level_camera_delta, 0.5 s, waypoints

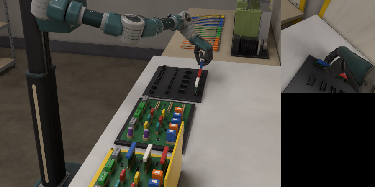R 290 623 1609, 0 100 0, 97 0 -26, 7, tips 15 33 125, 24 55 126, 7 56 126, -10 40 65, -21 39 58. Base. Camera 697, 0 44 90, 100 0 0

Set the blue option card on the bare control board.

R471431456500499500493t503526490i497485494m499489494r500500495l500500496 B500500500
